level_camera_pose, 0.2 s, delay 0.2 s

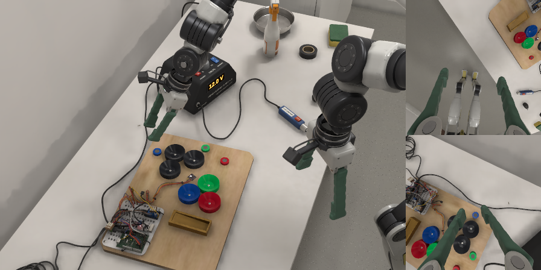R -169 1057 1016, -46 88 -14, -29 0 96, 40. L 217 878 669, 0 100 0, -37 0 93, 124. Camera 1169, -2 73 68, 100 3 0
R458764504454588486471500596040 L554720417500600500463500593124

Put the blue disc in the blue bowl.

R458766504454588486471500596040 L554721417
